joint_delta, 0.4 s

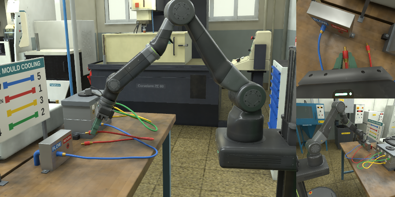R joints -14 47 82 6 24 -11, 684 97 105, 44 15 -89, 34 -94 0, 17. Torso joints 519. Base. Camera 278 1255 527, 14 -96 -23, -99 -14 -3

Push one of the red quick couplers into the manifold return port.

R425528502229502966484 B500500500
